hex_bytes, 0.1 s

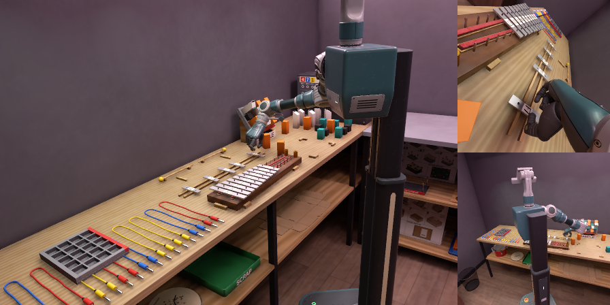R 100 632 1772, -9 99 8, -62 0 -78, 14, tips 18 26 106, 17 67 108, 7 43 74, -10 40 66, -21 39 59. Base. Camera 670, -2 34 94, 100 6 0

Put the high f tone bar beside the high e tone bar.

805800826800800800DA9800800800800800800800800800800800800800800800800800800
